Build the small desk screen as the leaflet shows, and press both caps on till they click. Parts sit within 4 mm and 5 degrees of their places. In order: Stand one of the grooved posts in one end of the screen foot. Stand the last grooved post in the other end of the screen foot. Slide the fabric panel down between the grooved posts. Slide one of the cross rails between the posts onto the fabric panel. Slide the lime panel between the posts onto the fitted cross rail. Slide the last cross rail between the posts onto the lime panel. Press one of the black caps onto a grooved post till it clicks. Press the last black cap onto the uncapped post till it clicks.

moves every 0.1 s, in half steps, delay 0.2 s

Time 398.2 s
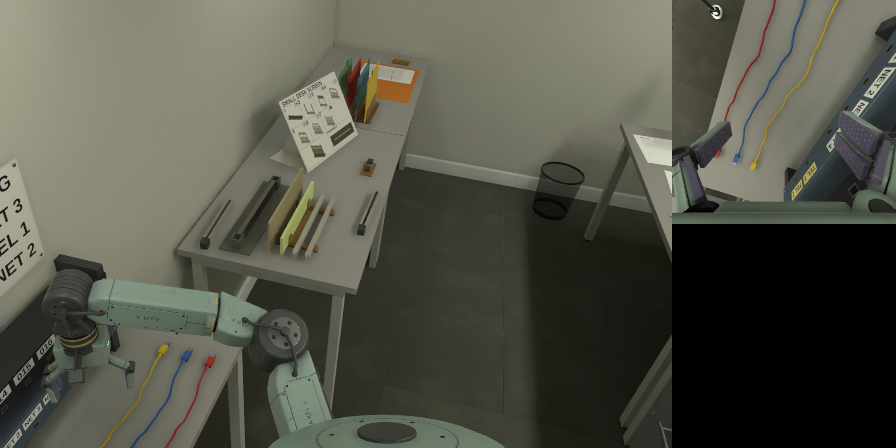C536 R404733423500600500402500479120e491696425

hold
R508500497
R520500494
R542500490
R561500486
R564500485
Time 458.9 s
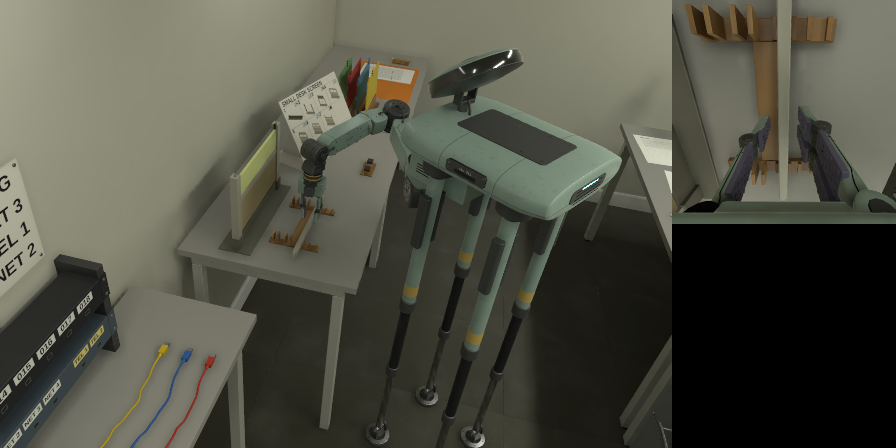C536 R501783647499600500597501476035e570714706

R497538501e492524503
R497530501e493518501
R500516500e495506498
Re500504500
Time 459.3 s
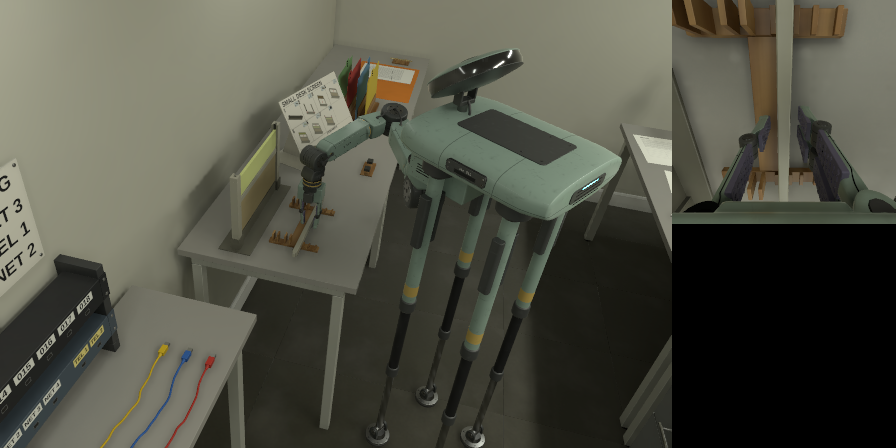C536 R501790647500600500597500476035e569718707

R500498500502500501500
R500498500502500501473
hold
hold
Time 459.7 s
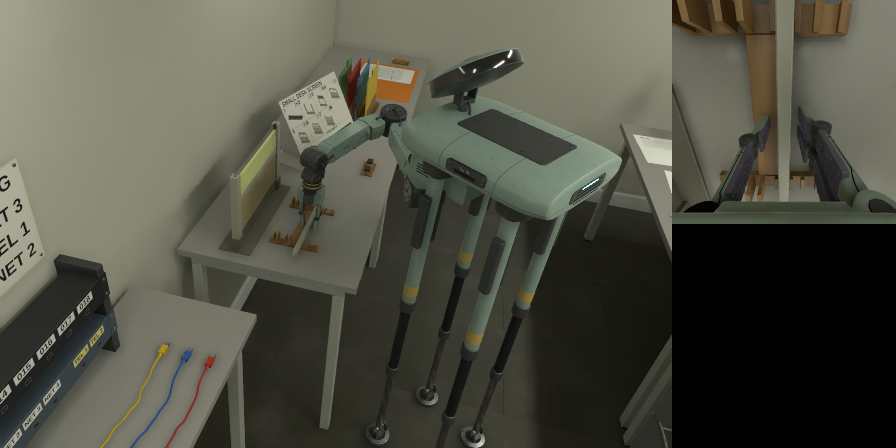C536 R501790647499600501597501476035e569718707

hold
hold
hold
hold
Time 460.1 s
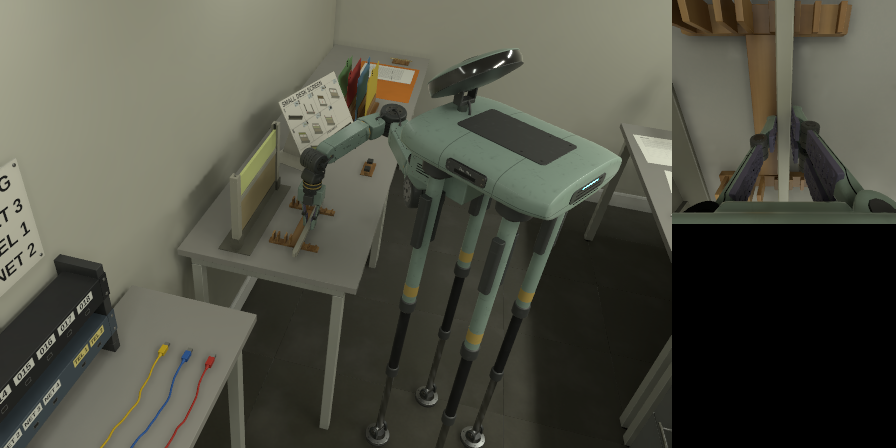C536 R501790647499600501597501476016e569718707

hold
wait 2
R499486502
R499470502
R495440502
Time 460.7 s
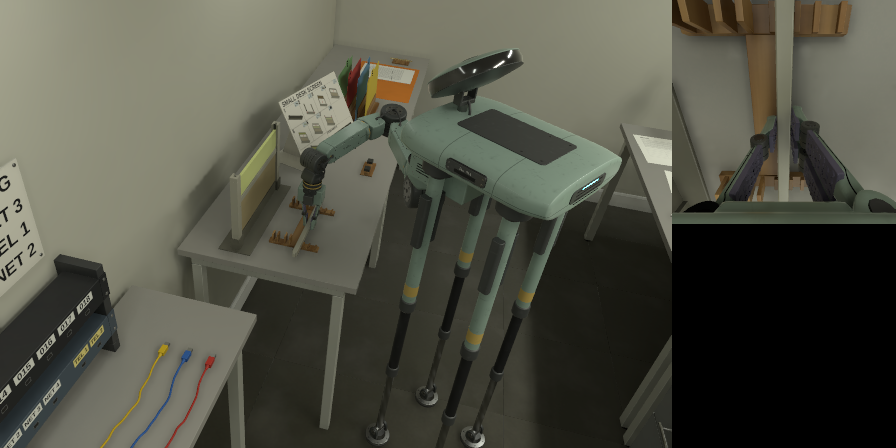C536 R501790647499600501597501476015e569718707

R490418502
R473406507
R455408512499500497500
R442410517
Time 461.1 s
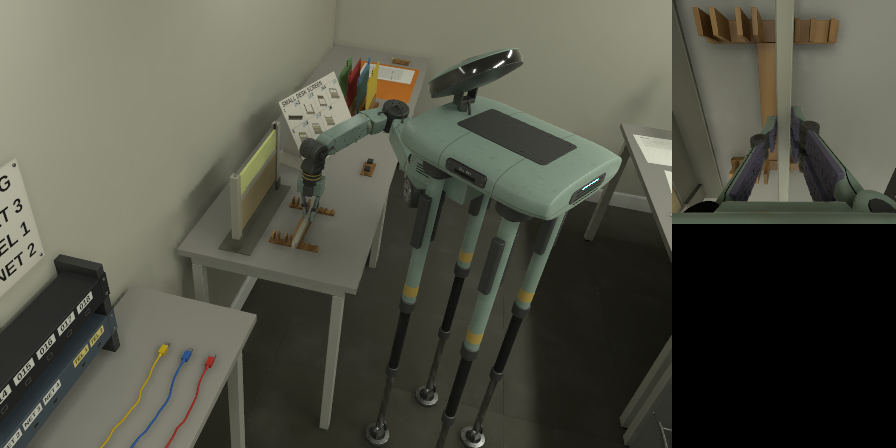C536 R500777648499600501597501476015e569710705

R436410519e461470480
R435410521
R436414519
R436414519
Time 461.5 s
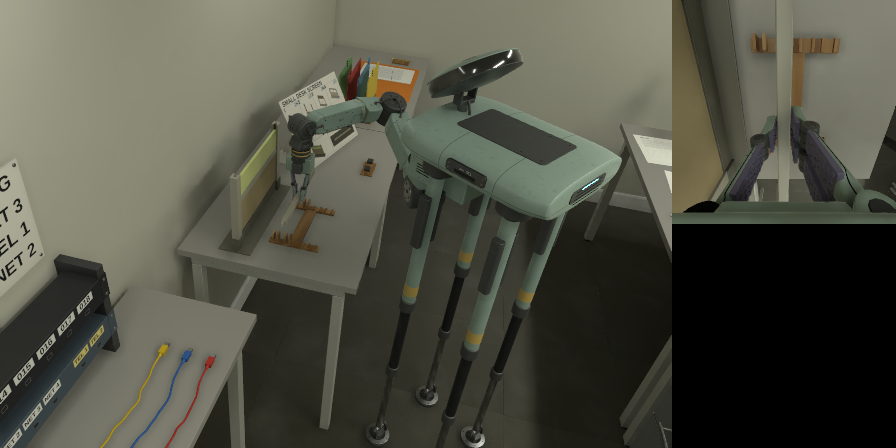C536 R488758651501600500597499476015e561704701

R435412521
R436414519
R435414521
R439418518
